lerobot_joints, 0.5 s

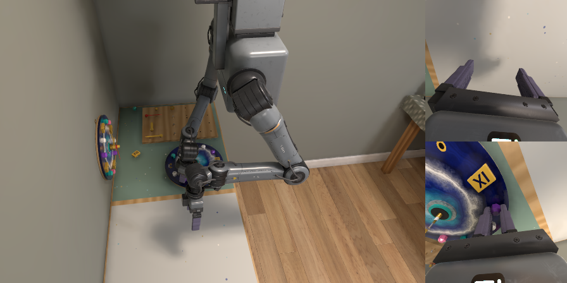R joints 9 8 -67 90 -21 -86 113, 262 52 41, 16 -7 -98, 42 91 0, 21. L joints -37 10 6 135 11 -93 -6, 246 348 171, 9 18 -98, -7 98 18, 94. Torso joints 775. Base. Camera 296 986 1233, -13 -69 -71, -99 15 3
{"right_j1.pos": 8.9, "right_j2.pos": 7.9, "right_j3.pos": -66.8, "right_j4.pos": 90.2, "right_j5.pos": -21.5, "right_j6.pos": -86.5, "right_j7.pos": 113.0, "right_grip.pos": 23, "left_j1.pos": -36.6, "left_j2.pos": 9.9, "left_j3.pos": 5.7, "left_j4.pos": 134.6, "left_j5.pos": 11.3, "left_j6.pos": -93.4, "left_j7.pos": -5.6, "left_grip.pos": 100, "t1.pos": 774.7, "forward.pos": 0.0, "left.pos": 0.0, "turn_left.pos": 0.0}

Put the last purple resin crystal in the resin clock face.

{"right_j1.pos": 9.5, "right_j2.pos": 8.1, "right_j3.pos": -67.9, "right_j4.pos": 88.6, "right_j5.pos": -20.8, "right_j6.pos": -84.8, "right_j7.pos": 113.4, "right_grip.pos": 0, "left_j1.pos": -36.6, "left_j2.pos": 9.9, "left_j3.pos": 5.8, "left_j4.pos": 134.6, "left_j5.pos": 11.3, "left_j6.pos": -93.5, "left_j7.pos": -5.7, "left_grip.pos": 100, "t1.pos": 774.5, "forward.pos": 0.0, "left.pos": 0.0, "turn_left.pos": 0.0}
